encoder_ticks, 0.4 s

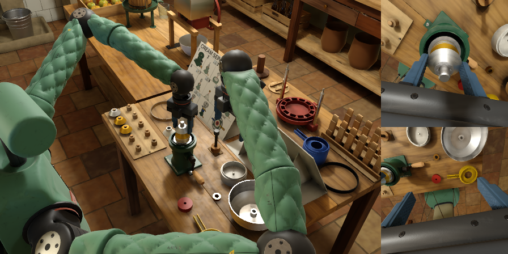R joints 120 47 -89 112 -62 103 -112, 634 -184 393, 0 0 -100, 0 -100 0, 110. L joints 119 39 -109 120 110 -80 98, 634 89 192, 0 0 -100, 39 -92 0, 56. Torso joints 467. Base. Camera 68 -828 1112, 42 64 -65, 84 -55 0
3413,2588,1036,3319,1338,3225,770,110,3407,2494,807,3409,3295,1143,3164,56,467,0,0,2048

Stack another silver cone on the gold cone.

3414,2588,1037,3319,1338,3225,770,110,3389,2493,799,3416,3272,1158,3173,50,467,0,0,2048
